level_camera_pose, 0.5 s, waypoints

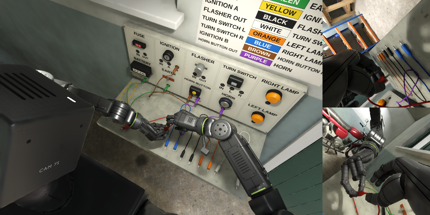R 41 704 369, -39 87 30, -81 -48 34, 21, tips 13 22 105, 20 56 105, 5 57 105, -8 34 55, -18 32 50. L 9 758 381, 82 40 42, -32 -30 90, 7, tips 13 -29 104, 21 -48 106, 5 -48 105, -9 -36 47, -18 -35 43. Base. Camera 868, -1 84 54, 100 1 0
R510676342461587530419452534021t500500500i500500500m500500500r500500500l500500500 L502689345582540542468470590007t500500500i500500500m500500500r500500500l500500500 B500500500

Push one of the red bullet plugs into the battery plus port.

R508680344460587530419451534022t500499499m500501500l500501500 L502689345582540542468470590000t502487496i498507498m500506497
